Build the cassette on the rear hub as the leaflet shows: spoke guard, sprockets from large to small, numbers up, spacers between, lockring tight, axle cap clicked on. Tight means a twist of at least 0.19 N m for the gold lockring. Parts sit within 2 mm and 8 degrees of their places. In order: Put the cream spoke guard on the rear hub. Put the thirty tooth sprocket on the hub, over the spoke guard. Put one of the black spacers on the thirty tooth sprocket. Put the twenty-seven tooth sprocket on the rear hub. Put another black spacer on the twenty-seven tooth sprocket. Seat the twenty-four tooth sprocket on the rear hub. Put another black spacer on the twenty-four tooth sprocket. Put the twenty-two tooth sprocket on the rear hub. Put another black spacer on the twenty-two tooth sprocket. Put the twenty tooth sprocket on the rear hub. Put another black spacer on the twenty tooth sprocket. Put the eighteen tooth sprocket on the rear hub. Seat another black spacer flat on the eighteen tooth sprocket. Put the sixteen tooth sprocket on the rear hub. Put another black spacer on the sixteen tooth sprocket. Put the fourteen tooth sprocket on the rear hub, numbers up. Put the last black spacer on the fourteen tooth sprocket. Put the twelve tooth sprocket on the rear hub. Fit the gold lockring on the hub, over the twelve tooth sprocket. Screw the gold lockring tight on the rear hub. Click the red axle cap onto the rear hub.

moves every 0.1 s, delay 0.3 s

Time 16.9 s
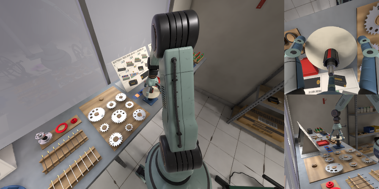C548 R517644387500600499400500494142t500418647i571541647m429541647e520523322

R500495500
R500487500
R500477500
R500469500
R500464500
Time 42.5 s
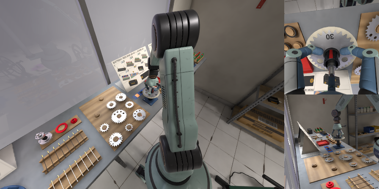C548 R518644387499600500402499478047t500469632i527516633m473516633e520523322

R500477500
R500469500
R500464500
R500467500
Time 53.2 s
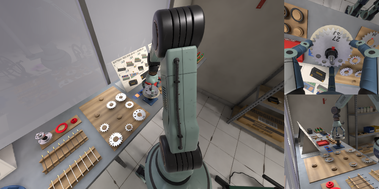C548 R517637387500600500417500445108t500437647i554531646m448530647e520521319

R500504500
R500504500
R500503500
hold
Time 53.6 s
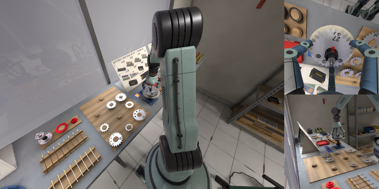C548 R517639387500600500417500445108t500437647i554531646m448530647e520521320

hold
hold
Rt500502500i497499500m503498500
Rt500499500i500500501m501500500
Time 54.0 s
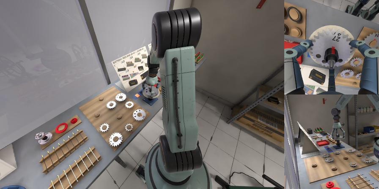C548 R517641387500600500417500445108t500437647i554531646m448530647e520522320

Rt500498500i502501500m498501500
Rt500496500i504502500m496502500
Rt500495500i505503500m493504500
Rt500497500i504502500m494503500
Ri502501500
hold
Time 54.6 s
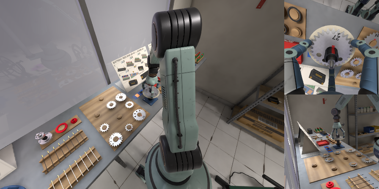C548 R517641387500600500417500445114t500434646i556533647m446532647e520522320

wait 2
R500497500
R500492500
R500481499
R500467499
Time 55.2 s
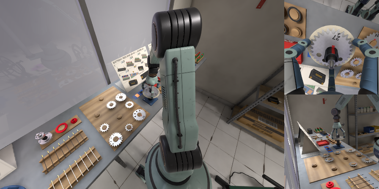C548 R517640387500600500417500445121t500432646i559534647m441534647e520521320

R500463500
R500469500
R500481500
R500492501
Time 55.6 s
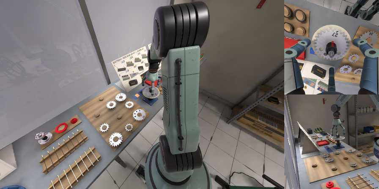C548 R517630387500600500417500445121t500432646i559534647m441534647e520519316

hold
hold
hold
R510500504500501500500t500514500i490494500m510494500
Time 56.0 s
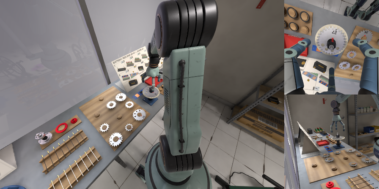C548 R517623387500600500417500445121t500432646i559534647m441534647e521517311

R521500509500504500500
R531501515500510500500i490494500m510494500
R538501519500515500500i490494500m510494500
R540502519500518500500t500502500i490494500m510494500
R538503518500519500500t500503500i490494499m510494499
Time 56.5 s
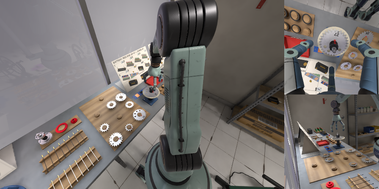C548 R522623389500600500415500447104t500442647i553530647m448530647e522517313

R535506517500518499500t500506500i490494494m510494494
R534510516500518499500t500508500i490494490m510494490
R532517515501518499500t500511496i489494487m511494487
R527523513501518499500t500512492i496498494m504498494
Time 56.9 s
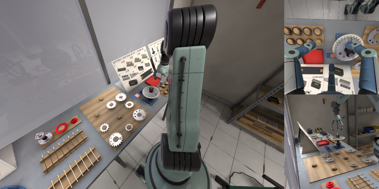C548 R538624397499600499405499470083t500446647i541524647m459524647e528521320

R518532508500518500500t500512489i496498495m504498495
R510540505500518500500t500510491i499500500m500500499
R504546503501514499500t500506499i495497497m504498497
R500547501501510499500t500498503i499499499m501500499
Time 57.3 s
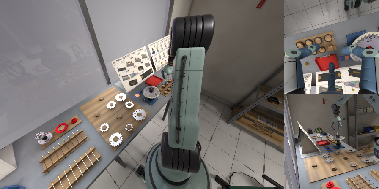C548 R551631403500600500400500496056t500459643i529517635m471516635e534527329

R499538499t500499499
R500526499t500501497i500500499m501499499
R500513500t500502498i497498498m503498498
R500504500t500501498i501501500m499500500
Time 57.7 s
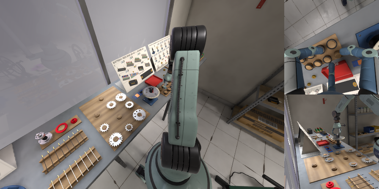C548 R554652404500600499402500519047t500466638i526515633m473516632e537536339

R500500500
hold
R500501500500501500500t500501499
R500505500
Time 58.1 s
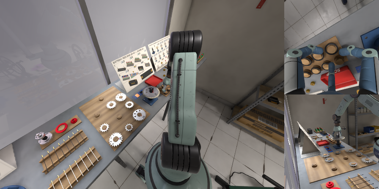C548 R554657404500600500402500519044t500468635i525514631m475515631e537538341

R500509500
R500513500
R500515500
R500514501
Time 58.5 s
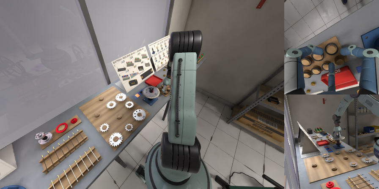C548 R554658405500600500402500520047t500468633i527516632m473516632e537538341

R500510500
R500505500
hold
R500500500
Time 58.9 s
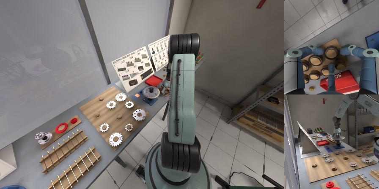C548 R554664405500600500402500520047t500469633i527516632m473516632e538541344

hold
Rt500504499i496497500m504498500
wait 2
Rt500506500i496498500m504498500
Ri496498500m504498500
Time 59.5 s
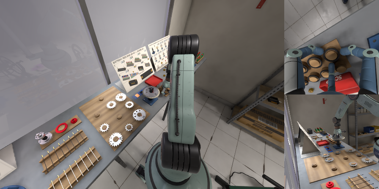C548 R554665405500600500402500520046t500469633i527516632m473515632e538542344

Rt500501500i499500500m500499500
Rt500501498i497498498m503497498
hold
hold
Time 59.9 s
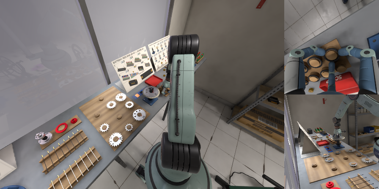C548 R554665405500600500402500520038t500474633i523514633m477514633e538542344

hold
R500499500m503499499
R500498500
R500497500
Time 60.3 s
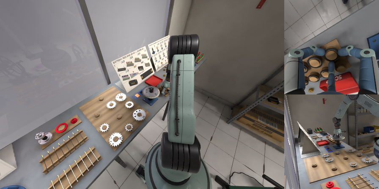C548 R554665405500600500402500520038t500473632i523513632m476513632e538542344

R500494500
R500488500
R500479500
R500467500
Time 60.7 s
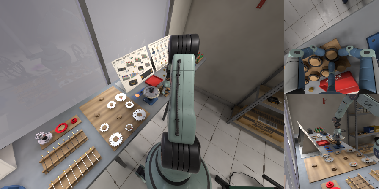C548 R554664405500600500402500520038t500473632i523513632m476513633e538541344

R500457500
R499451500
R497451499
R491457496
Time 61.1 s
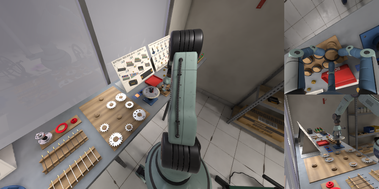C548 R554653405500600500402500520038t500473632i523513632m476513633e537537340

R483466492
R472474487
R464481482
R458489479
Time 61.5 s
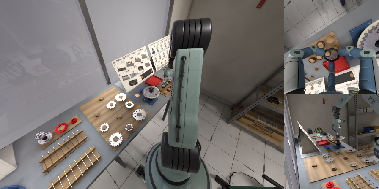C548 R550631403500600500402500520038t500473632i523513632m476514633e533526328

R456496479
R456501479
R458504480
R467509484m504499498
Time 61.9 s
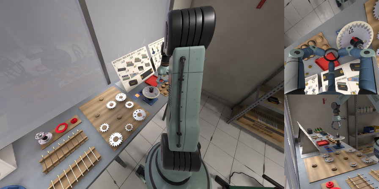C548 R535626395500600500402500520038t500473632i523513632m476514633e528521321

R478514490
R489519495
R497519499
R500511500
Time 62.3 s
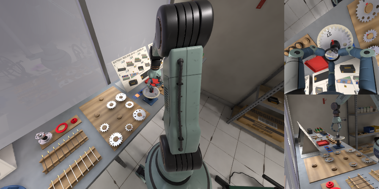C548 R519629388501600500402501520038t500473632i523513632m477514633e521518315

hold
R500500500
hold
hold
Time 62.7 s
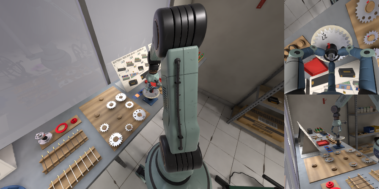C548 R518635387500600500402500520038t500473632i523513632m477514632e520520317

hold
R501501499
R501503499
R500505500
R500506500
R500505500
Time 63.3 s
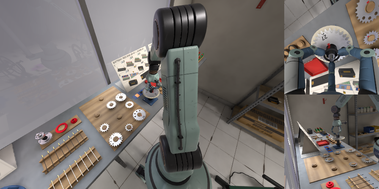C548 R518635387500600500402500520038t500473632i523513632m477514632e520520317

R500505500
R500505500
R500505500
R500505500
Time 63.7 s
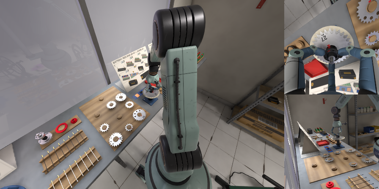C548 R518637387500600500402500520038t500473632i523513632m477514632e520520318

R500506500t500502500m503497498
R500506500
R500505500
R500505500
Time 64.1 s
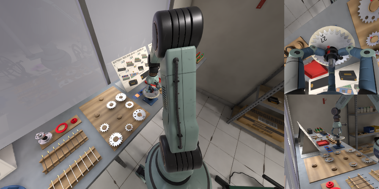C548 R518640387500600500402500520038t500473632i523513632m477514632e520521320

R500505500
R500505500m503498498
R500503500
hold
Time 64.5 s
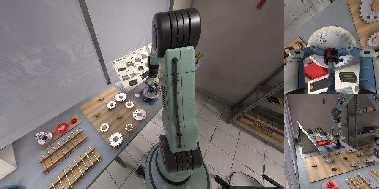C548 R518642387500600500402500520038t500473633i523513632m477513632e520522321

hold
Rt500501499i499500499m501499499
Rt500500499i499500500m500500501
Rt500498500i502501500m498501500
Rt500496500i504502500m496502500
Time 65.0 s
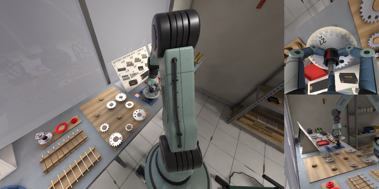C548 R518643387500600500402500520038t500473633i523513632m477513632e520522322

Rt500496501m497502500
Rt500497500
Ri501501500m499501500
hold
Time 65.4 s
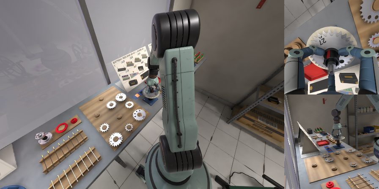C548 R518643387500600500402500520041t500471633i524514632m475514632e520522322

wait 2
R500498500
R500495500
R500487500
R500478500
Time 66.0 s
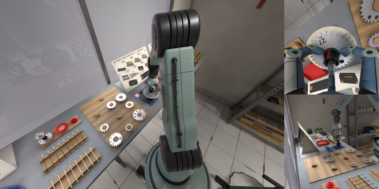C548 R518643387500600500402500520047t500468633i527515632m473516632e520522322

R500471500
R500466500
R500468500
R500477500
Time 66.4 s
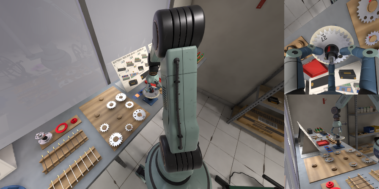C548 R518634387500600500402500520047t500468633i527515632m473516632e520519317

R500487500
R500495500
hold
hold
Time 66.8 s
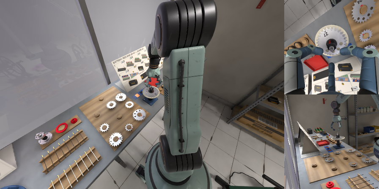C548 R518624387500600500402500520047t500468633i527515632m473516632e521517312

hold
R495500492500499500500t500497506i511506514m489506514
R490500482500498500500t500481514i517510513m483510513
R483500471500495500500t500471513i522513511m478513511
R479500463500492500500t500475507i519511503m482511503
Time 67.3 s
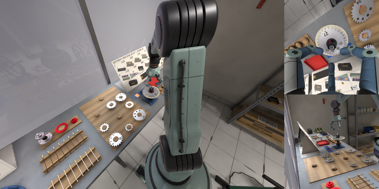C548 R518623387500600500402500520047t500468633i527515632m473516632e521517312

R476501459500491500500m488507501
R475503457500490500500i506504500
R475506457499489501500t500497499
R476510458499488501500t500498500
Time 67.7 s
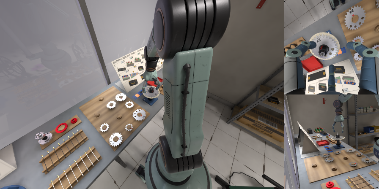C548 R511623375500600500401500513097t500443647i548528646m451528646e519513302

R479518464499489500500
R482527470499490500500
R488536480499491501500
R494542488499491501500
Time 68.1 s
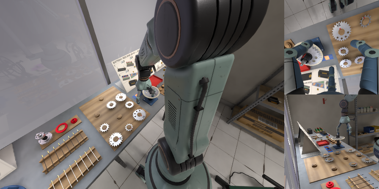C548 R500626357500600501400500496110t500437646i554532646m446531646e519510290

R497545494500493501500
R498544497500496501500
R499535498500498500500
R499524499
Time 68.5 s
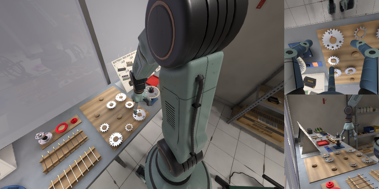C548 R495641347500600500402500482110t500437646i554532646m446531646e516511295

R500512499
hold
hold
hold
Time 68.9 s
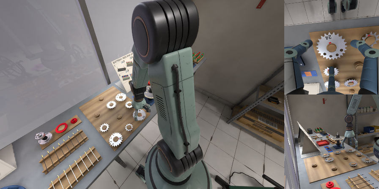C548 R494656346500600499402500478110t500437646i554532646m446531646e509517307

R500507501
R500513500
R500515500
R500513500
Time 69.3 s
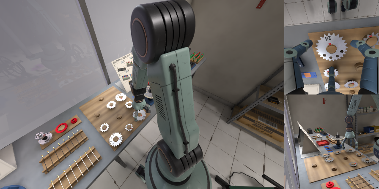C548 R494657346500600500402500478110t500437646i554532646m446531646e509517308

R500508499
hold
hold
hold
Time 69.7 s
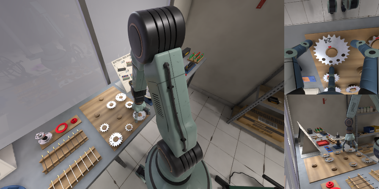C548 R494663346500600500402500478110t500437646i554532646m446531646e507521313

Rt500506500i495497500m505497500
hold
Ri495497500
Rt500502500i495497500m505497500
Ri495497500m505497500
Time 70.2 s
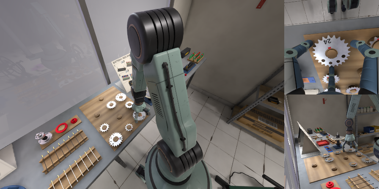C548 R494663346500600500402500478105t500439646i552531646m448530646e506521313

Rt500502500i499499500
Rt500500501i497498500m503498500
Rt500502500i495497500m505497500
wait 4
R500499500
R500498500
R500497500
R500496500
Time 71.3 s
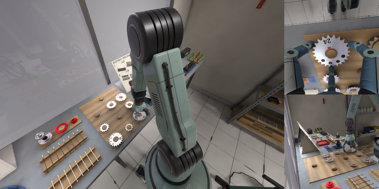C548 R494663346500600500402500478097t500442646i548528646m452528646e506521313

R500497501
R500498501
hold
hold
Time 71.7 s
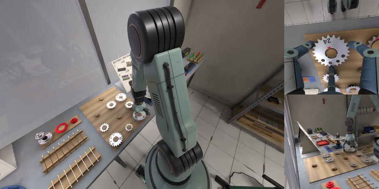C548 R494662346500600500402500478097t500442646i548528646m452527646e507520312

hold
R500489500
R500477500
R501463500500501500500
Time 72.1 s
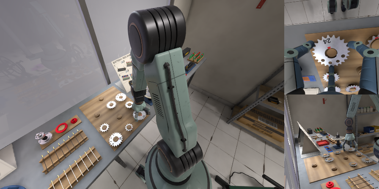C548 R494662346500600500402500478097t500442646i548528646m452527646e507520312

R502453502500502500500
R503448505500503500500
R504449508500504500500
R509455515500504500500
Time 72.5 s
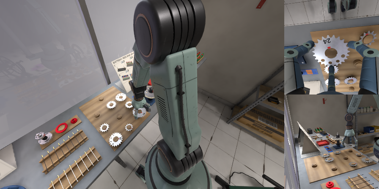C548 R494650346500600500402500479097t500442646i548528646m452527646e511515304

R514462525499504500500
R520473535499504500500
R523484542500504499500
R525493545500504499500
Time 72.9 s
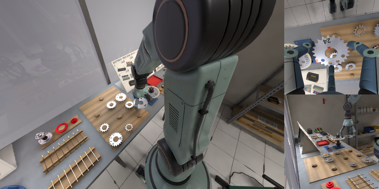C548 R498627353499600500401499485097t500442646i548528646m452527646e519509289

R526498546500504499500
R526501545500504499500
R524504542501503500500
R519512533501502500500
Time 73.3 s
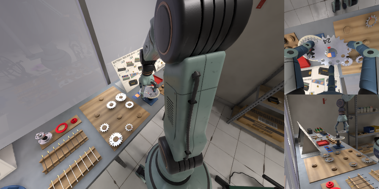C548 R508623369499600499400499491097t500442646i548528646m452527646e519511296

R511518520
R505522509
R501520502
R500513500i496497500m504497500
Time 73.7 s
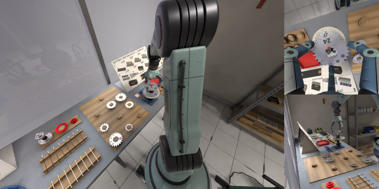C548 R517626385499600499400499495097t500442646i548528646m452527646e520516311

hold
Rt500505500i495497500m505497500
Ri495498500m505498500
R500500500t500504500i495498500m505498500
